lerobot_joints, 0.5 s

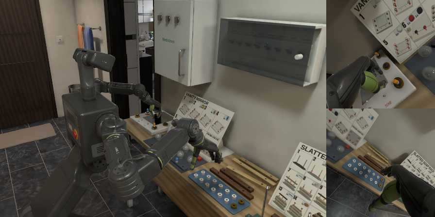R joints 92 112 -76 128 -92 68 -162, 321 -442 208, -1 0 -100, 100 -1 -1, 96, tips 15 -12 123, 21 106 124, 4 106 125, -13 107 122, -28 104 102. L joints 79 60 -83 107 59 -61 44, 531 256 101, 0 1 -100, -99 15 0, 9, tips 15 -29 124, 16 -64 126, 7 -43 74, -10 -40 66, -22 -39 60. Torso joints 356. Base. Camera -329 -1118 831, 51 77 -38, 83 -56 0
{"right_j1.pos": 91.6, "right_j2.pos": 111.7, "right_j3.pos": -75.6, "right_j4.pos": 127.8, "right_j5.pos": -91.5, "right_j6.pos": 68.2, "right_j7.pos": -161.5, "right_grip.pos": 100, "right_thumb_x.pos": 15.0, "right_thumb_y.pos": -12.0, "right_thumb_z.pos": 123.1, "right_index_x.pos": 21.1, "right_index_y.pos": 105.7, "right_index_z.pos": 124.2, "right_middle_x.pos": 4.0, "right_middle_y.pos": 106.2, "right_middle_z.pos": 125.3, "right_ring_x.pos": -12.5, "right_ring_y.pos": 106.7, "right_ring_z.pos": 121.6, "right_little_x.pos": -28.2, "right_little_y.pos": 104.4, "right_little_z.pos": 102.2, "left_j1.pos": 79.1, "left_j2.pos": 60.0, "left_j3.pos": -83.1, "left_j4.pos": 106.6, "left_j5.pos": 59.1, "left_j6.pos": -61.0, "left_j7.pos": 44.4, "left_grip.pos": 10, "left_thumb_x.pos": 15.2, "left_thumb_y.pos": -29.4, "left_thumb_z.pos": 124.1, "left_index_x.pos": 15.5, "left_index_y.pos": -64.4, "left_index_z.pos": 125.7, "left_middle_x.pos": 6.6, "left_middle_y.pos": -43.2, "left_middle_z.pos": 74.2, "left_ring_x.pos": -9.8, "left_ring_y.pos": -40.4, "left_ring_z.pos": 65.7, "left_little_x.pos": -21.5, "left_little_y.pos": -39.3, "left_little_z.pos": 60.0, "t1.pos": 355.6, "forward.pos": 0.0, "left.pos": 0.0, "turn_left.pos": 0.0}

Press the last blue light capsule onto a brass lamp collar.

{"right_j1.pos": 91.7, "right_j2.pos": 111.7, "right_j3.pos": -75.5, "right_j4.pos": 127.8, "right_j5.pos": -91.4, "right_j6.pos": 68.2, "right_j7.pos": -161.6, "right_grip.pos": 100, "right_thumb_x.pos": 14.9, "right_thumb_y.pos": -11.9, "right_thumb_z.pos": 123.1, "right_index_x.pos": 21.1, "right_index_y.pos": 105.6, "right_index_z.pos": 124.3, "right_middle_x.pos": 3.9, "right_middle_y.pos": 106.2, "right_middle_z.pos": 125.3, "right_ring_x.pos": -12.6, "right_ring_y.pos": 106.7, "right_ring_z.pos": 121.6, "right_little_x.pos": -28.2, "right_little_y.pos": 104.3, "right_little_z.pos": 102.2, "left_j1.pos": 79.5, "left_j2.pos": 45.7, "left_j3.pos": -84.6, "left_j4.pos": 115.6, "left_j5.pos": 49.3, "left_j6.pos": -74.5, "left_j7.pos": 65.6, "left_grip.pos": 10, "left_thumb_x.pos": 15.3, "left_thumb_y.pos": -30.0, "left_thumb_z.pos": 124.2, "left_index_x.pos": 15.4, "left_index_y.pos": -64.3, "left_index_z.pos": 125.7, "left_middle_x.pos": 6.5, "left_middle_y.pos": -43.2, "left_middle_z.pos": 74.4, "left_ring_x.pos": -9.9, "left_ring_y.pos": -40.4, "left_ring_z.pos": 65.6, "left_little_x.pos": -21.3, "left_little_y.pos": -39.1, "left_little_z.pos": 59.5, "t1.pos": 355.3, "forward.pos": -0.2, "left.pos": 0.1, "turn_left.pos": 0.0}
